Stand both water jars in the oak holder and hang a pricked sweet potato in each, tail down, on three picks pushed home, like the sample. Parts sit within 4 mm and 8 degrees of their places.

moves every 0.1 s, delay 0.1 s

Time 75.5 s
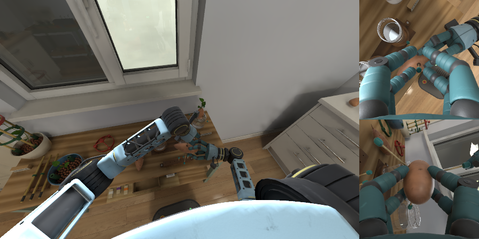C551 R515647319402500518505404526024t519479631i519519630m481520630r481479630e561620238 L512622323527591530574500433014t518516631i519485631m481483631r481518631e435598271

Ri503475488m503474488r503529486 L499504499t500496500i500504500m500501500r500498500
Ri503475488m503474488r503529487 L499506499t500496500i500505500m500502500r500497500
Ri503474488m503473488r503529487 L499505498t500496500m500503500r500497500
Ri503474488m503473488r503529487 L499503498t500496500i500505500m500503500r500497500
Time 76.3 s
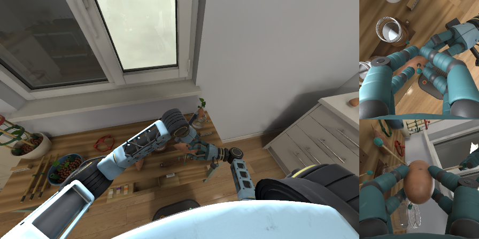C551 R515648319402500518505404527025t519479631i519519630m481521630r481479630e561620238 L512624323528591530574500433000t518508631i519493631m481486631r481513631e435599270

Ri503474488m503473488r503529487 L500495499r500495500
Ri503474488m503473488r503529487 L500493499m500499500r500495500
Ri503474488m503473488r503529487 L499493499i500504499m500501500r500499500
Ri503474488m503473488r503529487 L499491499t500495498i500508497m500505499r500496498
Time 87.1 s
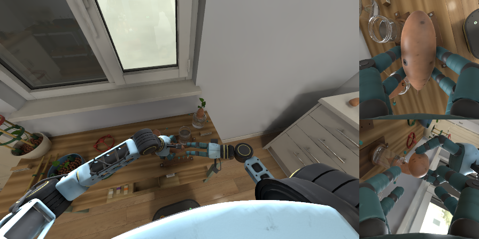C551 R514633312406527520468411467050t518467631i519533631m481533631r481467631e589608229 L490639316531589532491537407041t519528630i519471631m481475631r481524630e409600257

hold
hold
L498499499
R498500499
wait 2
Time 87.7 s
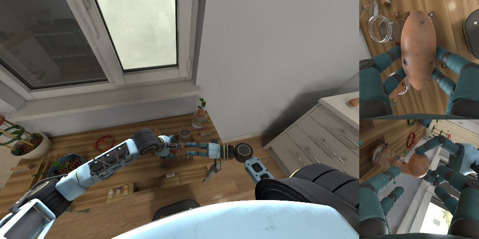C551 R513634312406527519468411467050t518467631i519533631m481533631r481467631e589608229 L489639317531589532491537407041t519528630i519471631m481475631r481524630e409600257

hold
R494502500500500502500
R486505502501500504500
R478507504
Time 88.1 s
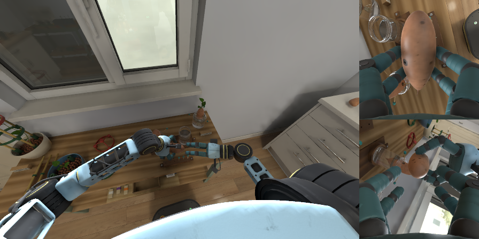C551 R512634312405525519469410468050t518467631i519533631m481533631r481467631e587609230 L489639317531589532491537407041t519528630i519471631m481475631r481524630e409600257

R473507505501500502500
R471507505500500501500
R472507505t500506500i500494500m500494500r500506500
R475505504t500512500i500488500m500488500r500512500
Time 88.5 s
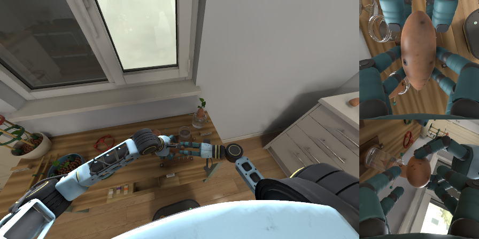C551 R503637314404522520472410467050t518467631i519533631m481533631r481467631e583613234 L489639316531589532491537407041t519528630i519471631m481475631r481524630e409600257

R480504503t500512500i500488500m500488500r500512500
R488502501t500512500i500488500m500488500r500512500
Rt500499500i500492500m500489500r500511500
Rt500510496i500485495m500486495r500514495
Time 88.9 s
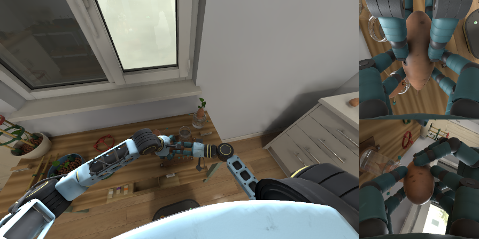C551 R497638316405522520472410467030t518477632i519523632m481523631r481478632e580615236 L489639317531589532491537407041t518528630i519471631m481475631r481524630e409600257

Rt500521491i500470486m500471486r500528486 L502499498500501499500
Rt500529486i500461476m500461476r500539475
Ri500462477r500538477
Rt500527488m500463478r500537478 L501499498500500500500t500480494i500534486m500529488r500473489
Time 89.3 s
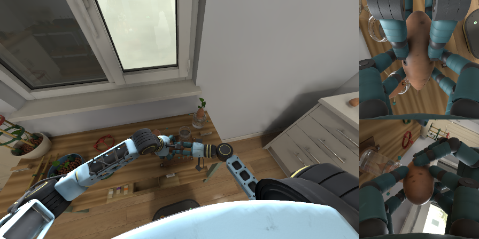C551 R497638316405522520472410467026t519479630i519521631m481520631r481480630e580615236 L489639317532589532491537407041t518528630i519471631m481475631r481524630e409600257

Lt500493498i500512497m500510497r500490497
Rt499526488 Lt500501500i500499500m500499500r500501500
Lt500503500i500497500m500497500r500503500
Lt500505500i500496500m500496500r500505500
Lt500509501i500492500m500488500r500512501
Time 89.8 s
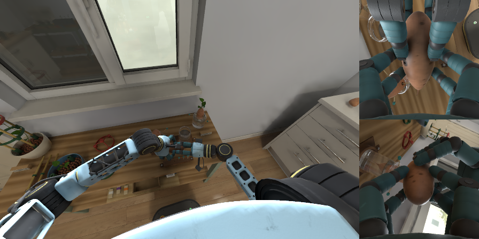C551 R497638316405522520472410467026t519479630i519521631m481520631r481480630e580615236 L489639316531589532491536407048t518531630i519467631m481472631r481527630e409600257

Rt499521492i500469484m500470485r500530485 Lt500507501i500494500r500513501
Rt499518494i500472487m500473488r500526488 Lt500504501i500497500m500493500r500508501
Lr500503500
Rm500473487
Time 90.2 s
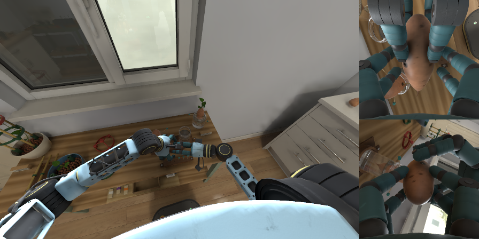C551 R497638316405522520472410467027t519478630i519521631m481521631r481480631e580615236 L489639316531589532491537407059t518538631i519462631m481463631r481538631e409600257

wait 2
L496489495e494494501
L493479491t500494500i500506500m500506500r500494500
L489468487499497499500t500488500i500512500m500512500r500488500
R501499499 L487465485498495498500t500488500i500512500m500512500r500488500
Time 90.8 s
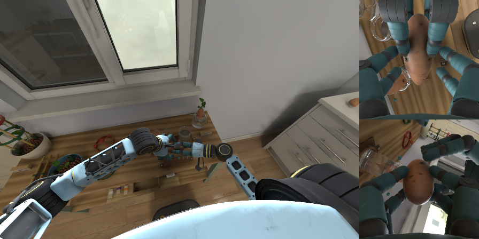C551 R497639316405522520472410467027t519478630i519521631m481520631r481480631e580615236 L487634314531589532491537407050t518533631i519466631m481467631r481533631e406598256

R511501501502500501500 L488473487497492497500t500488500i500512500m500512500r500488500
R524504504504499502500 L490487491497491497500t500495500i500506500m500505500r500495500
R541508508509499504500 L498508498495486496500t500492498i500513497m500512497r500487497
R555511511513498505500 L506527504493481494500t500495500i500505500m500504500r500495500
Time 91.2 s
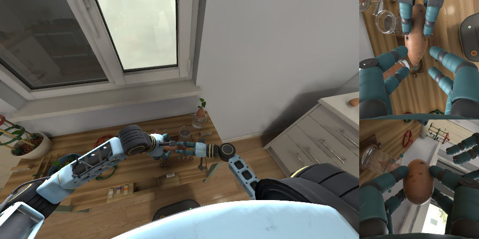C551 R502639317404521520473410464027t519478630i519521631m481520631r481480631e581614236 L484627311532589532501534406030t518522631i519477631m481477631r481523631e404597255

R564513513517498507500t499520492i501470485m501471486r501529486 L516544510490472491500i500504500m500504500r500496500
R568513513519498507500t499523491i501467482m501468483r501532483 L524555513488465488500t500491497i500514495m500513496r500487495
R568513513519499508500t499525489i501463479m501464479r501536480 L531561515487459487500t501500500i500500501m500501500r500500501
R564512513517500507500t500526488i501462477m501463478r501537478 L536561515487458486500t500502501i500498501m500499501r500502501e549528493
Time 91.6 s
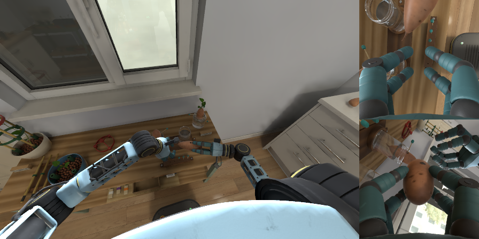C551 R526644322402508520482419445026t519478630i519521631m481520631r481480631e584614239 L491645316530590532542517411009t519514629i519488629m481487629r481512629e414607252

R552509511513500505500i501462477m501463478r501537478 L534555512489464488500
R539506508509500503500i501462477m501463478r501537478 L529546509492473491500
R522503504 L518535505496483494500
L508525501
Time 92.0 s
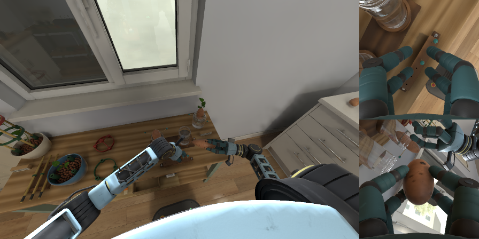C551 R541647325402500521486425435026t520479630i519521631m481520630r481480630e585614245 L501662320529590532572501431019t519518631i519483631m481483631r481518631e428613250

R501499499501500500500t498524490i501465480m501467481r501534481 L502514499500496499500m500499500
Rt498518494i501472487m501474488r501526488
Ri501472487m501474488r501526488
R500500499i501472487m501474488r501526488
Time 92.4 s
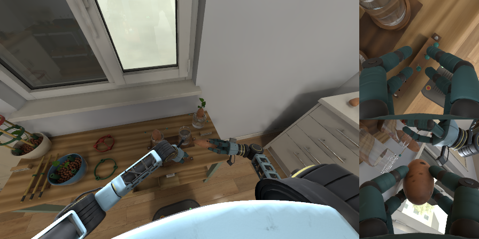C551 R542647325402500521486426434027t519478630i519521631m481520630r481480630e585614246 L502666320529590532574500433019t519518632i519482631m481482631r481518631e430613250

Ri501472487m501474488r501527488
Ri501472487m501474488r501527488
Ri501472487m501474488r501527488
Ri501472487m501474488r501527488
Ri501472487m501474488r501527488
Ri501472487m501474488r501527488 L499502499
Ri501472487m502474488r502527488 L498507499
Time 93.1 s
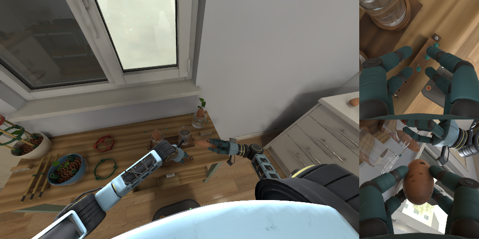C551 R542647325402500521486426434027t519478630i519521631m481520630r481480631e585614246 L502666320529590532574500433019t519518632i519482631m481482631r481518631e430613249

Ri502472487m502474488r502527488 L498511499
Ri502472487m502474488r502527488 L498512499
Ri502472487m502474488r502527488 L499510499t500494500i500505500m500505500r500495500
Ri502472487m502474488r502527488 L500507499
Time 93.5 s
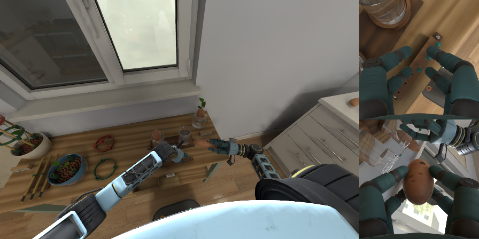C551 R542647325402500521486426434027t519478630i519521631m481520630r481480631e585614246 L501670320529590532574500433019t519518632i519482631m481482631r481518631e431614249

Ri502472487m502474488r502527488 Lt500494499i500505500r500495500
Ri502472487m502474488r502527488 Lt500494499i500505500m500505500r500495500
Ri502472487m502474488r502527488 L499500498t500494500i500505500m500505500r500495500
Ri502472487m502474488r502527488 Li500505500m500505500r500495500
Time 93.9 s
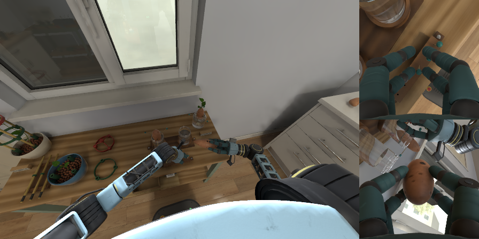C551 R542647325402500521486426434027t519478630i519521631m481520630r481480631e585614246 L501671320529590533574500433005t519510631i519488631m481487631r481512631e431614249

Ri502472487m502474488r502527488 Lt500495500i500505500m500499500r500500499
Ri502472487m502474488r502527488 L499500499i500505500
R495499498i502472487m502474488r502527488 L499495499t500497498i500504498m500506497r500494497
R488499496501501500500i502472487m502474488r502527488 L499486499i500504497m500508497r500492498
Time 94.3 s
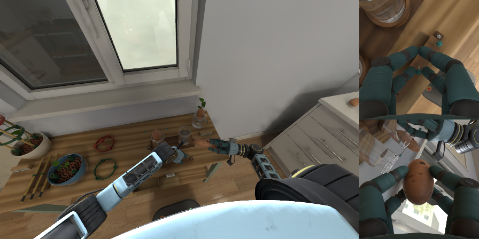C551 R542647325402500521486426434027t519478630i519521631m481520630r481480631e585614246 L501671320529590532574500433000t519506631i519492632m481487632r481512631e431614249

R479499494i502472487m502474488r502527488 L499477498
R470499491502501500500i502472487m502474488r502527488 L498471497m500507498e492496504
R464499490503501500500i502472487m502474488r502527488 L495468491r500494498
R460499490503501500500i502472487m502474488r502527488 L490466482
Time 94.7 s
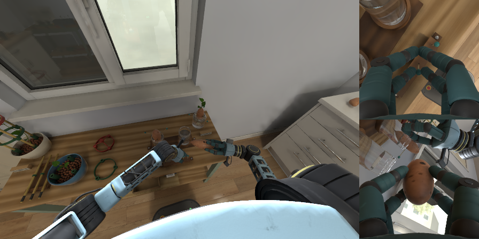C551 R536647324402500521486426434027t519478630i519521631m481520630r481480631e582615243 L501665320529590533574500433000t519506630i519493630m481488631r481510631e429614249

R460499490503501500500i502472487m502474488r502527488e486503488 L485463473
R461499489503501500500i502472487m502474488r502527488 L481456466499501500500
R466499490t499521492i502468484m502470485r502530485 L483447468
R473499492502500500500t499524490i502465480m502467481r502534481 L489439476498501500500e488493506
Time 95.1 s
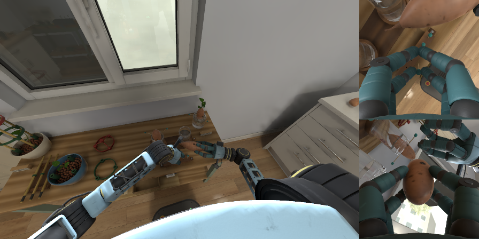C551 R523647321403499523485429431027t519478630i519521631m481520630r481480631e577616238 L497652312529590533574500433000t519506630i519493630m481488631r481510631e422613246

R482499495t499519494i502472487m502474488r502527488 L500435492498500500500
Ri502472487m502474488r502527488 L512434507498500501500
Ri502472487m502474488r502527488 L523439520498500501500
Rt499519493i502472486m502474487r502527487 L532446529
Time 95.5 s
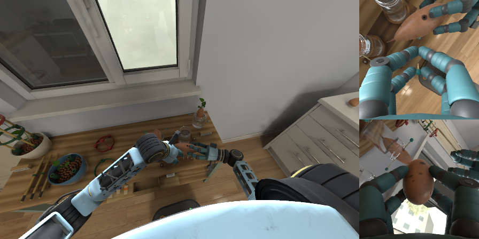C551 R515647319403499523485430430027t519478631i519521631m481520630r481480631e575617237 L497628309529590531574499433000t519506630i519493630m481488631r481510631e425609255

Ri502472487m502474488r502527488 L535461532
Ri502472487m502474488r502527488 L534477530
Ri502472487m502474488r502527488 L527493523
Ri502472487m502474488r502527488 L516505513
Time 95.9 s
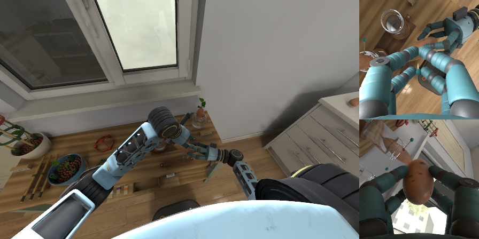C551 R515647319403499523485430430027t519478630i519521631m481520630r481480631e574617236 L508615319529591529574499433000t519506630i519493630m481488631r481510631e438603267

Ri502472487m502474488r502527488 L507509505
Ri502472487m502474488r503527488
Ri503472487m503474488r503527488 L500503500
Ri503472487m503474488r503527488
